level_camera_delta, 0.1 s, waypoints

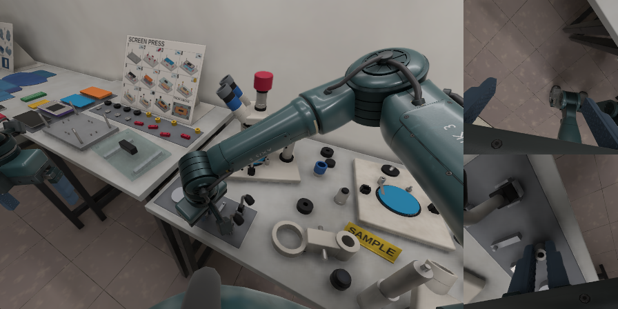R -69 447 284, -6 97 23, -66 14 -74, 14. L -403 346 250, 0 100 -1, 99 1 12, 110. Base. Camera 1233, 0 65 76, 100 0 0

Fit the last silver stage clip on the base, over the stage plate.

R514456498497520504486 L501500500501500499500 B500500500
